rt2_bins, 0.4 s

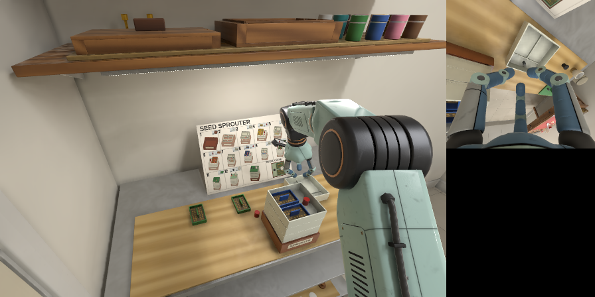R 545 -253 158, 0 -29 -96, 1 -96 29, 26, tips 0 -21 147, 18 11 147, -18 10 146. Base. Head -16 34. Camera 60 186 662, 80 -23 -56, -28 -96 0

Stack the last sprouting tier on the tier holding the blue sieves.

0 138 124 88 123 128 128 208 128 128 128 128 128 128 128 128 128 128 128 128 128 128
